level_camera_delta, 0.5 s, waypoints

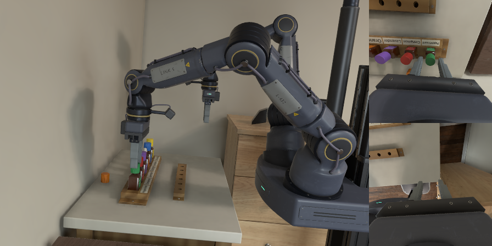R 106 210 1357, 1 100 0, 3 0 100, 40. L -114 280 922, 0 100 0, -7 0 -100, 40. Base. Camera 383, 1 17 99, 100 -8 0

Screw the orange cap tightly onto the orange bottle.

R500500500 L491473508501423498500 B500500500
